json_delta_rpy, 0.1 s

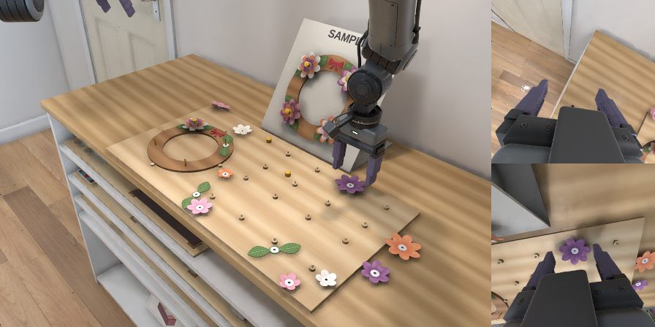R 258 -508 54, 0 0 -100, -29 -96 0, 75. L 508 380 222, 45 0 -89, 0 -100 0, 94. Base. Camera -539 -684 612, 72 40 -57, 49 -87 0

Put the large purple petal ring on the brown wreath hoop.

{"right": {"position": {"x": -4.4, "y": -0.2, "z": -4.1}}}
